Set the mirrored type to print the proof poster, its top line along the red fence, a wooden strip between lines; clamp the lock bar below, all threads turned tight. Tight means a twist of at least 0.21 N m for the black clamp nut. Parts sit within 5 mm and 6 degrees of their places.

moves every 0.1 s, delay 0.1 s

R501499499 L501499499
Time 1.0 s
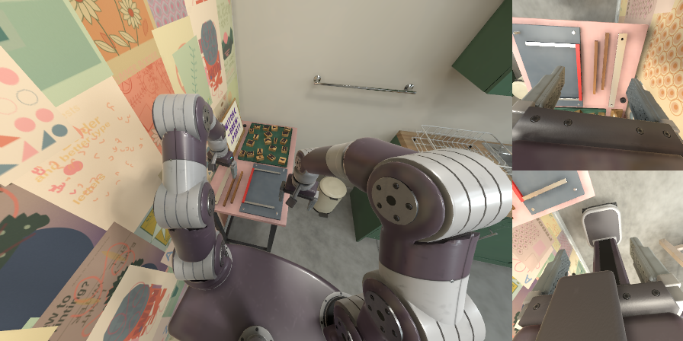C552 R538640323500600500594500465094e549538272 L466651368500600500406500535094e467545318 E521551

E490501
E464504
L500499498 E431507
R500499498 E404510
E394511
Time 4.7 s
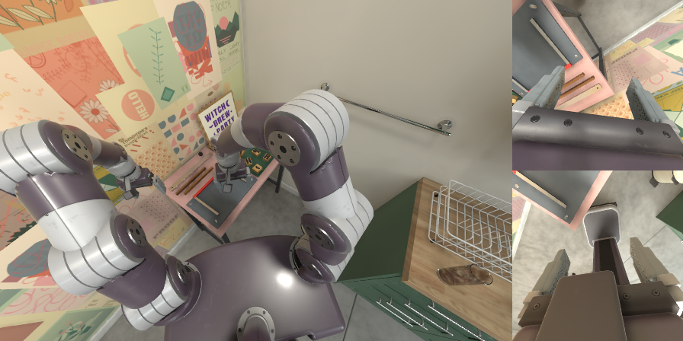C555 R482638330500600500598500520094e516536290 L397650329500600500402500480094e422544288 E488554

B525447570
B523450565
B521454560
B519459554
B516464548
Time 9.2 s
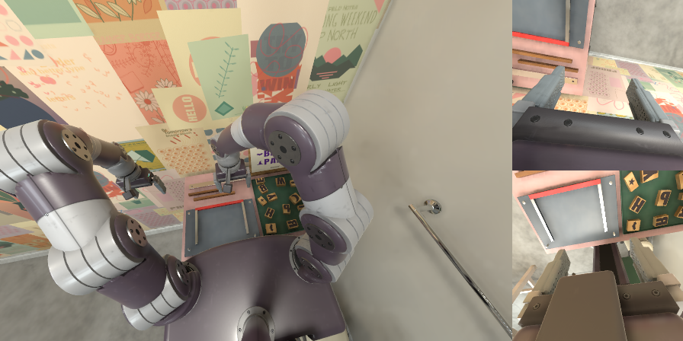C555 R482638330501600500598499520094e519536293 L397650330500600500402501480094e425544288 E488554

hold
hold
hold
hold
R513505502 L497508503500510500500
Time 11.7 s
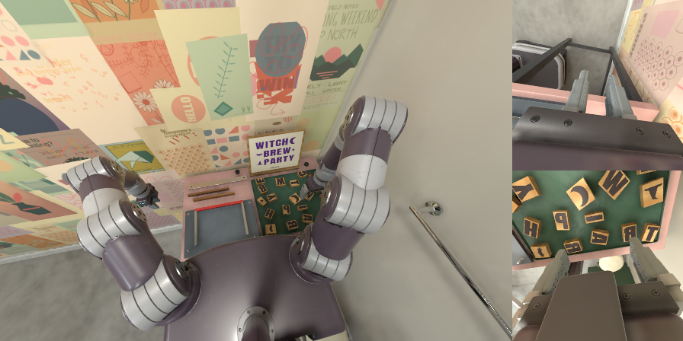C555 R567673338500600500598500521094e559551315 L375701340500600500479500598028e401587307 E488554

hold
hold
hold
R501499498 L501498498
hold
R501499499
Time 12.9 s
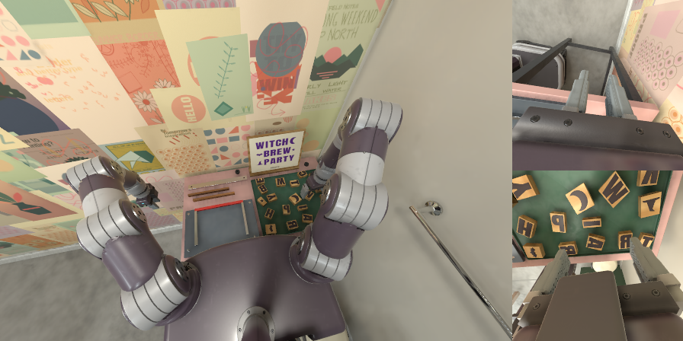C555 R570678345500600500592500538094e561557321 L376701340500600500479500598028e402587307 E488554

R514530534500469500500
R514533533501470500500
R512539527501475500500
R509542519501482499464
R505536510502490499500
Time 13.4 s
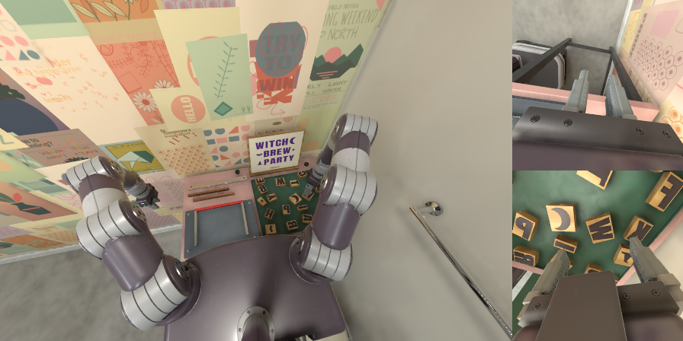C555 R576695359499600499566502575094e565573331 L376701339500600500479500598028e401587306 E488554

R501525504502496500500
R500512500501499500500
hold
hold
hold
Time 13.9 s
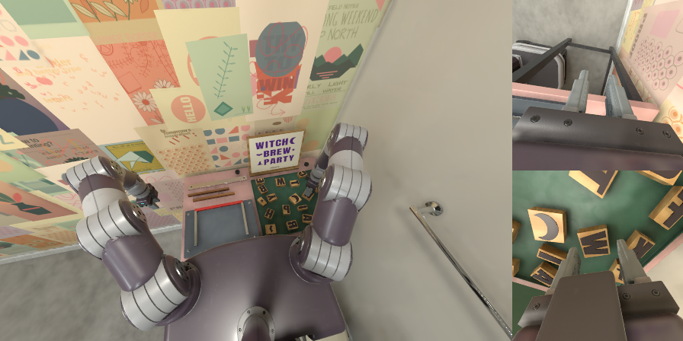C555 R576704361500600500561501579058e566583335 L376701339500600500479500598028e401587306 E488554

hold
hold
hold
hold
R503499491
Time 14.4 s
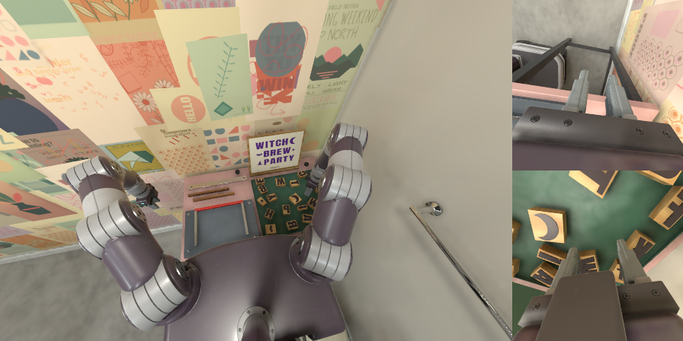C555 R576704361500600500561500579058e566583335 L376701339500600500479500598028e401587306 E488554

R507499481501501499500
R512500471
R514500465500501500500
R512500470
R508499479500501500500
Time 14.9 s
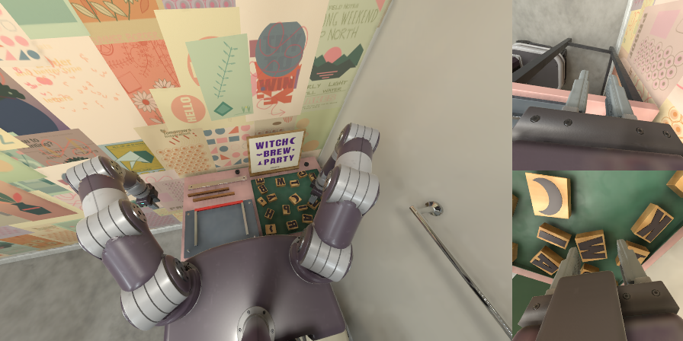C555 R581704349500600501562499578058e571581332 L376701339500600500479500598028e401587306 E488554

R504499489
hold
hold
hold
R500508498
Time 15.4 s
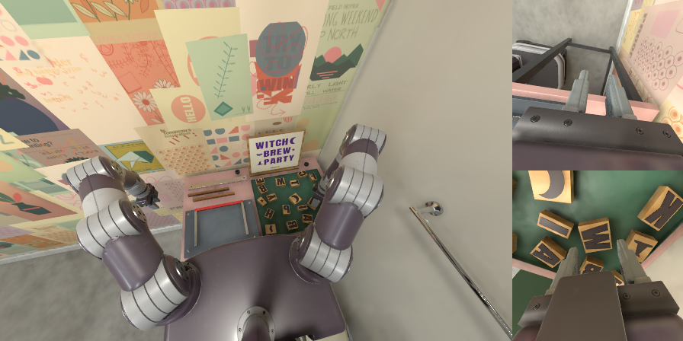C555 R582704345500600501563499578058e574580329 L376701339500600500479500598028e401587306 E488554

R500516498
R500520498
R500519499
R500516499
R500513499
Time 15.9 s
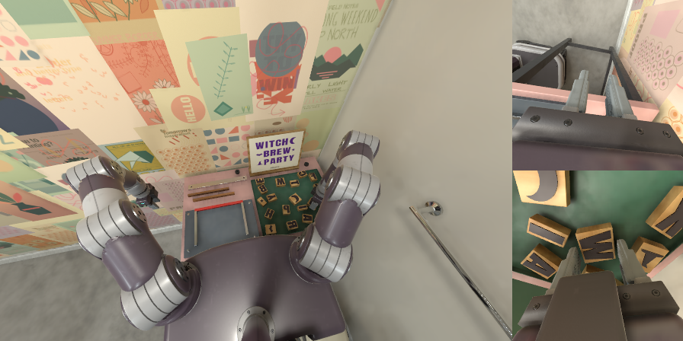C555 R582714345500600500563500578058e575589332 L375701339500600500479500598028e401587306 E488554

R500507499 L500499499
R500502499500500500460
R500499499500500500460
R500499499500500500460
R500499499500500500490
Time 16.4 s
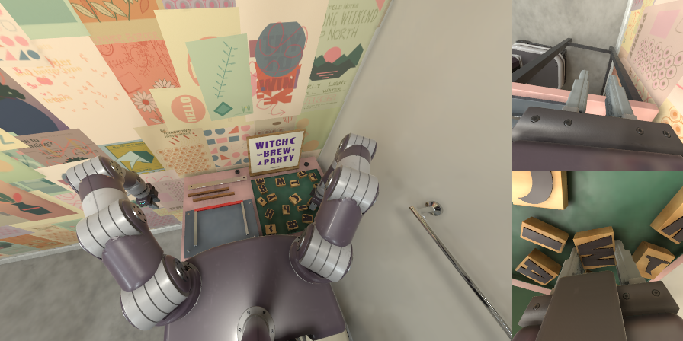C555 R582716345500600500563500578049e575591332 L375701339500600500479500598028e401587306 E488554

R500499499500500500490
R500499499500500500490
hold
hold
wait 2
R501487499
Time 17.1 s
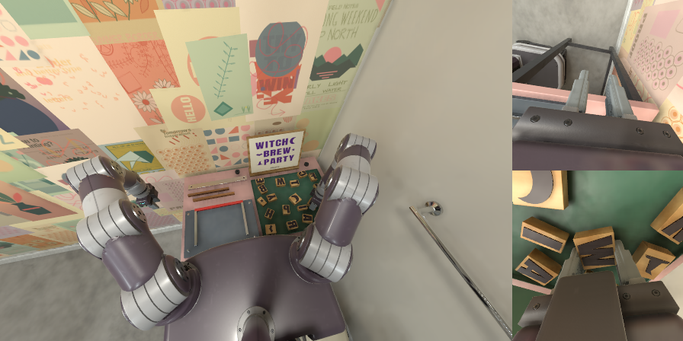C555 R582716345500600500563500578049e575591332 L375701339500600500479500598028e401587306 E488554

R498476499
R483471498500496500500
R465474496500491500500
R451484495500488500500
R442494494500486501500
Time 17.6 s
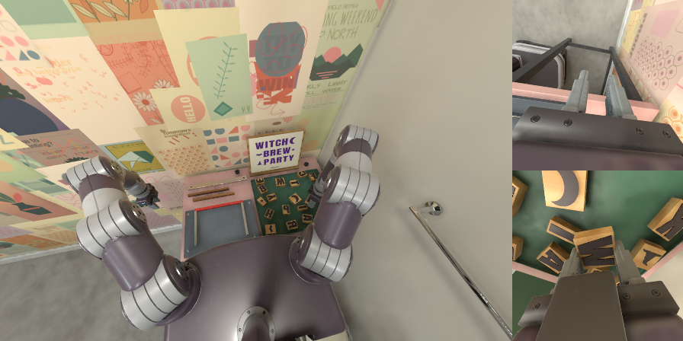C555 R575706345501600501558499581049e568580331 L375700339500600500479500598028e401587306 E488554

R439499494500485501500
R439500493500485500500
R439500493500485500500
R439499493500484500500
R439499494500484501500
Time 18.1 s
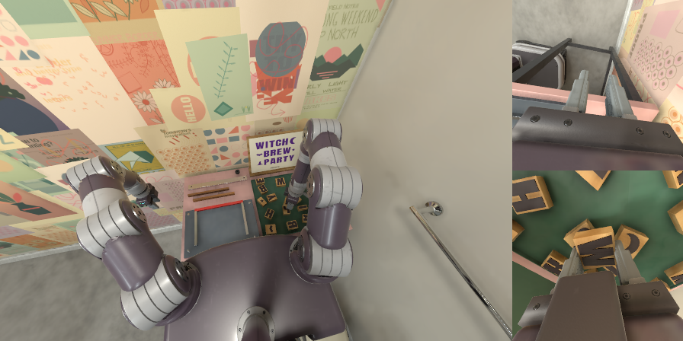C555 R541704342501600501533499595049e537578335 L376701339500600500479500598028e402587306 E488554

R439499495499485501500
R438499495500485501500
R439499495500484500500
R439499495500484500500
R439499495500485500500
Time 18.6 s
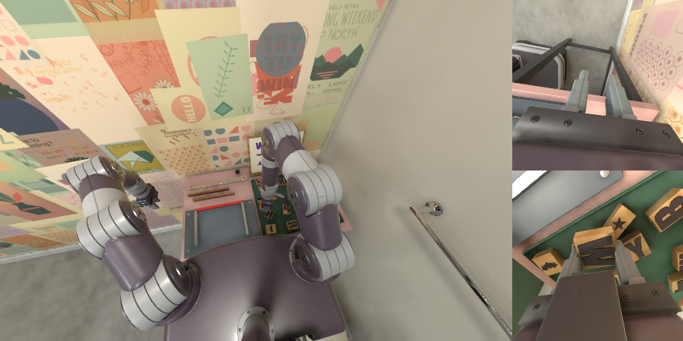C555 R513704339500600500508500600049e516578330 L376701339500600500479500598028e402587306 E488554

R439500494500485501500
R443500493500486501500
R455499494500489501500
R470499496500492501500
R485500498
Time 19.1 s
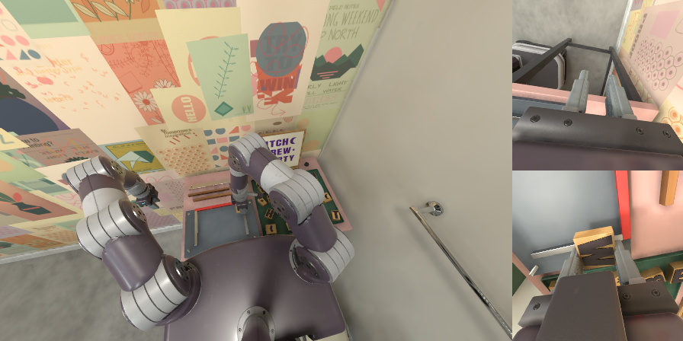C555 R484704337501600500483500599049e497581320 L376701339500600500479500598028e402587306 E488554

hold
hold
hold
R500505500
R499512500
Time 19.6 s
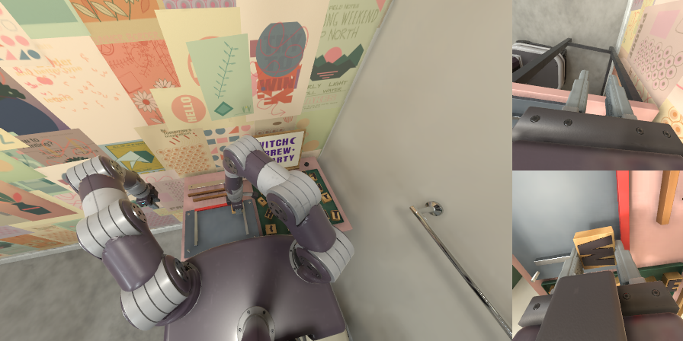C555 R479705337500600500480500598049e494582319 L376701339500600500479500598028e402587306 E488554

R499518500
R501519500
R504515499
R505508499
R504503499
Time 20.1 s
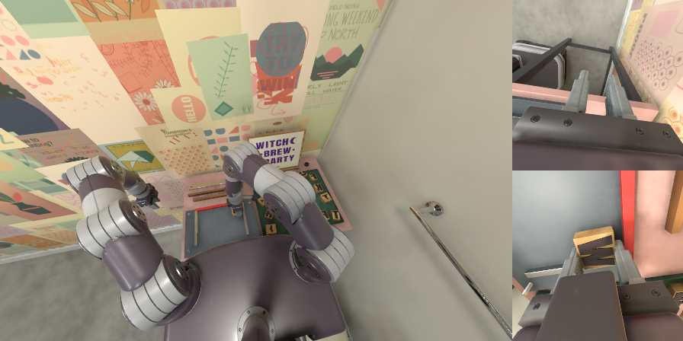C555 R479713337500600500480500598049e493589321 L376701339500600500479500598028e402587306 E488554

hold
hold
hold
R502499499500500500510
R502499499500500500506
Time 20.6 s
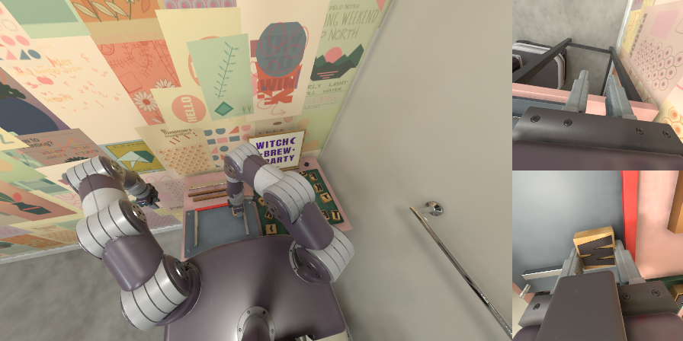C555 R480714337500600500480500598049e493590321 L376701339500600500479500598028e402587306 E488554

hold
hold
R500492500
R500479500
R512473500500506500500
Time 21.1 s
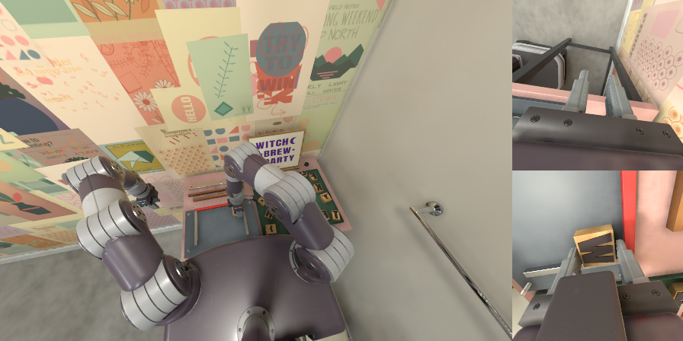C555 R480710337500600500480500598055e494587320 L376701339500600500479500598028e402587306 E488554

R534477501500517500500
R553485501500526500503
R563493502500532500500
R567498502500534500500
R568500502500535500500
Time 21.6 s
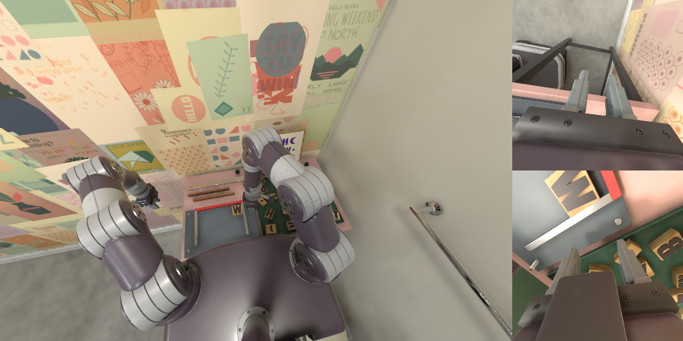C555 R502703338499600501519499598058e506578325 L376701339500600500479500598028e402587306 E488554

R568499501499535499500
R568499501499535500500
R568500501500535500500
R568500500500535500500
R567500501500535499500
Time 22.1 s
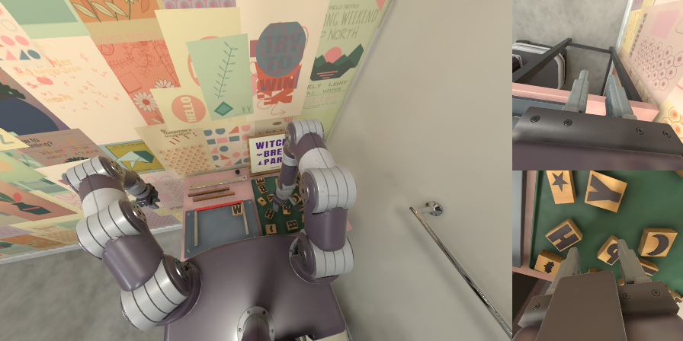C555 R537703339500600500573500568058e534577332 L376701339500600500479500598028e402587306 E488554

R566500501500534499500
R558500500500530499500
R543500499501523500500
R525501497500514500500
R511501497500506499500
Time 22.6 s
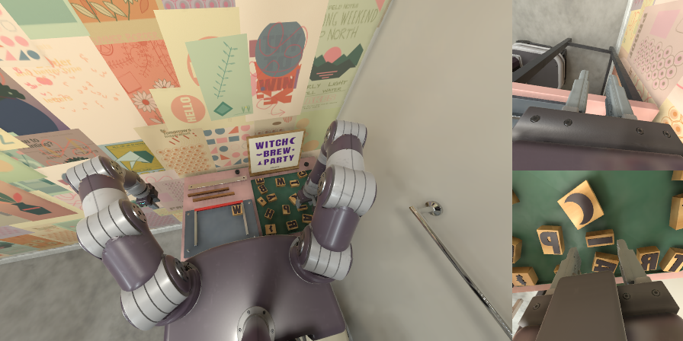C555 R565703340500600500598500522058e562577330 L375700339500600500479500598028e401587306 E488554

Re498503490
Re495503487
Re494503485
Re494503484
Re494503484
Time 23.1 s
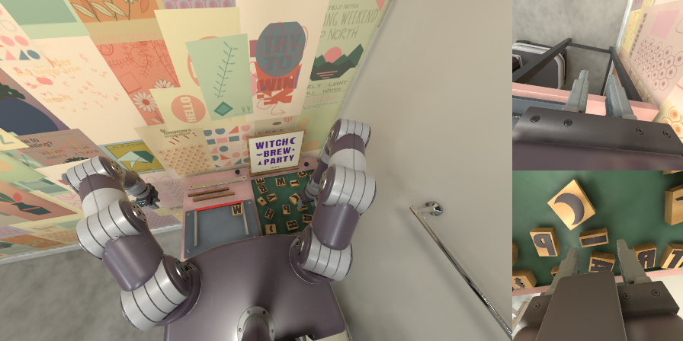C555 R566703340500600500598500520058e563577332 L376701339500600500479500598028e402587306 E488554

Re494503483
Re494503483
R500500499e494503483
Re494503483
Re494503483
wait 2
R498509497
R496517496
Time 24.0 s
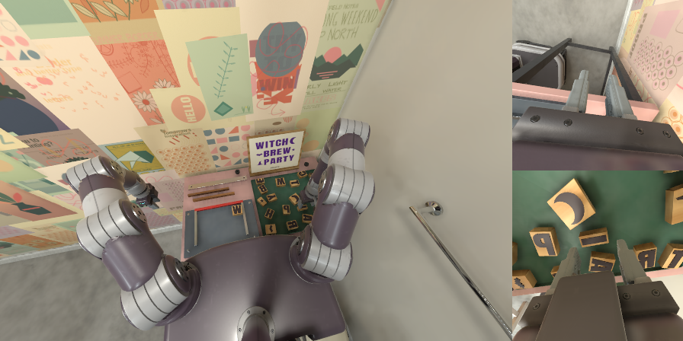C555 R566704340501600500598499520058e563577333 L376701339500600500479500598028e401587306 E488554

R496521497
R498520498
R500518498
R500514499
R500508499
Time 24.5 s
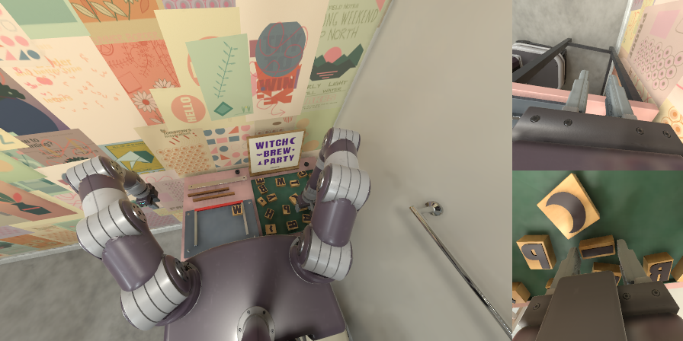C555 R565715339501600500598499520058e563589335 L376701339500600500479500598028e401587306 E488554

R500502499501500500460
R500499499501500500460
R500499499500500500490
R501499499500500500490
R501499499500500500490
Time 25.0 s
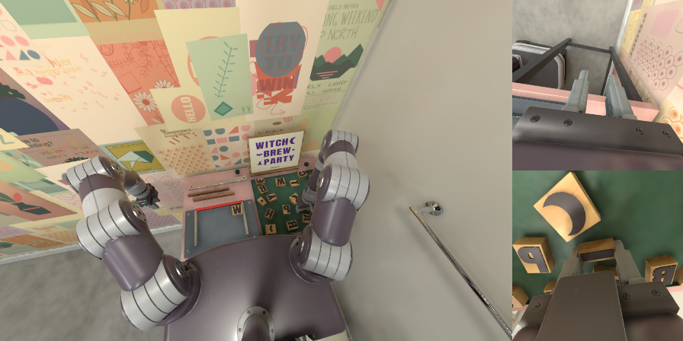C555 R565716339501600500598499520049e563589336 L376701339500600500479500598028e402587306 E488554

hold
hold
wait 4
R500499500
hold
hold
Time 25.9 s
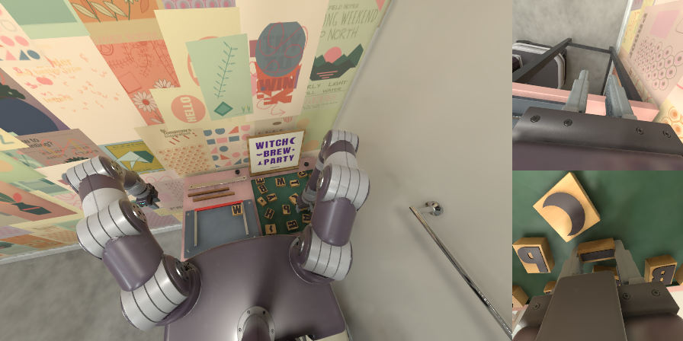C555 R565716339501600500598499520049e563589335 L376701339500600500479500598028e401587306 E488554

hold
hold
Re502500504 Le500501499
Re504500508
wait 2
Re504500510
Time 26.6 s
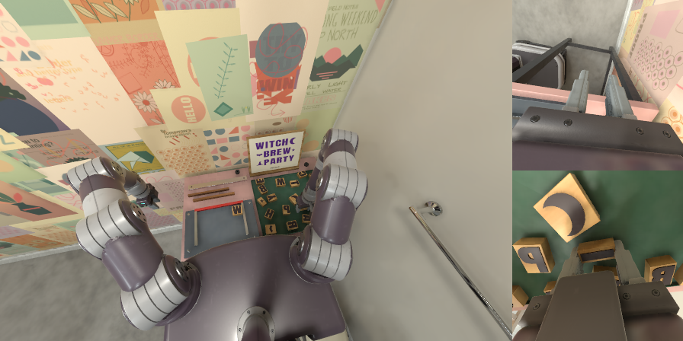C555 R565716339501600500598499520049e564590337 L376701339500600500479500598028e402588306 E488554

hold
R500489499
R499476499500501500500
R485470499500508500500
R466472497500516501500
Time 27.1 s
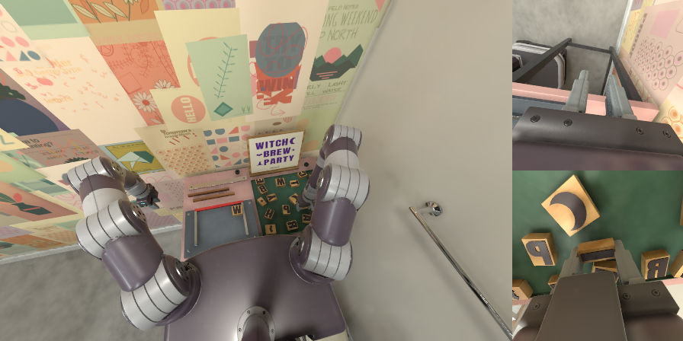C555 R564710339501600500598499518049e563585336 L375701339500600500479500598028e401587306 E488554

R448481496500523501500
R439492497500527501500
R435499496500529501500
R434500496500530501500
R434499496500531501500
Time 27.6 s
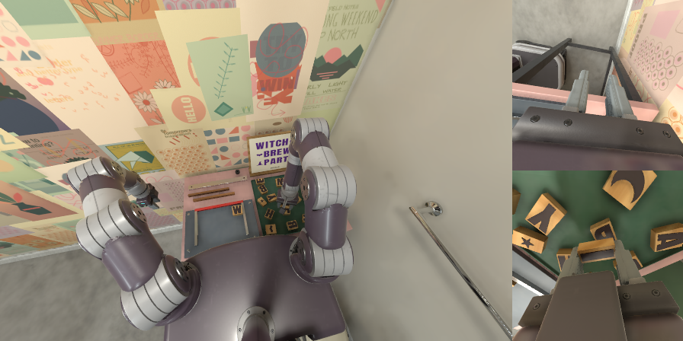C555 R536704337502600500596499474049e538577334 L376701339500600500479500598028e402588306 E488554

R434499496500531501500
R434499497500530502500
R434498499500529502500
R444498500500524502500
R459499500500518501500
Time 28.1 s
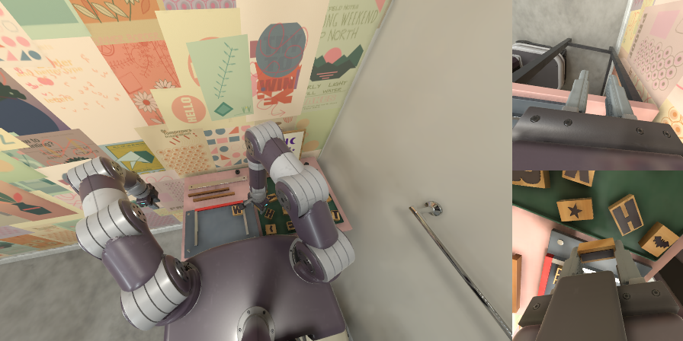C555 R500704335501600500567499426049e503578329 L376701339500600500479500598028e402587306 E488554

R469498501500514501500
R472498499500513501500
R470499499500514500500
R457499499500519499500
R445499499500524498500
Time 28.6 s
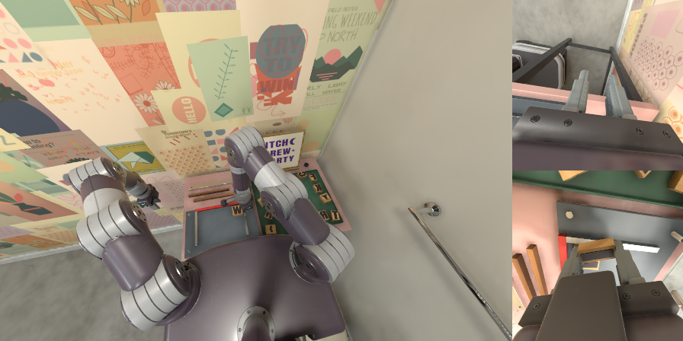C555 R483707335499600499545500410049e492581324 L376703339500600500479500598028e401590306 E488554

R449500498500524498500
R464498497501517500500
R483499498500509502500
hold
R502499500500500501500
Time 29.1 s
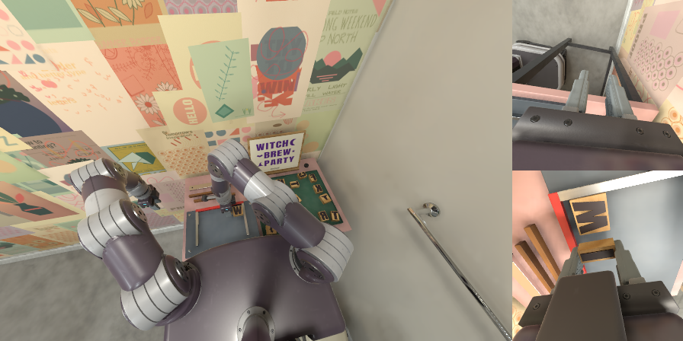C555 R467706335500600499520499402049e485584318 L376704339500600500479500598028e402589307 E488554

hold
hold
R499508499
R499517500
R500521500
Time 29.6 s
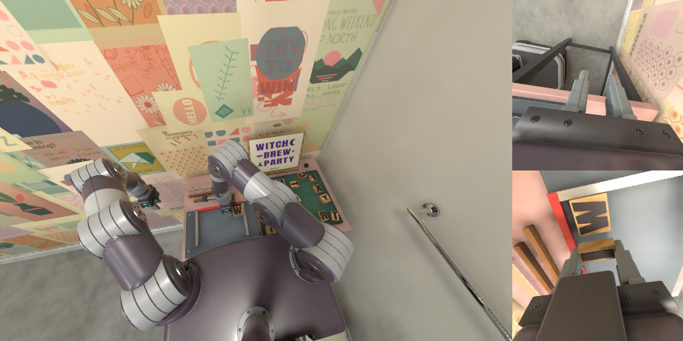C555 R467709335501600499520499402049e484585318 L376704339500600500479500598028e402590307 E488554

R501520500
R503515499
R505509499
hold
hold
